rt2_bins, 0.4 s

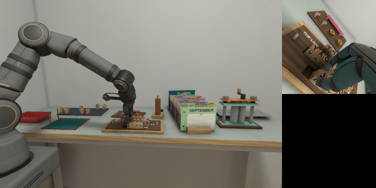R 340 -336 52, 1 -1 -100, 100 -1 1, 12, tips 13 22 105, 13 57 105, 6 36 61. Base. Camera -308 -474 292, 98 12 -18, 12 -99 -2

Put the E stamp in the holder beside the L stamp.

0 172 168 143 120 129 153 218 128 128 128 128 128 128 128 129 129 128 128 128
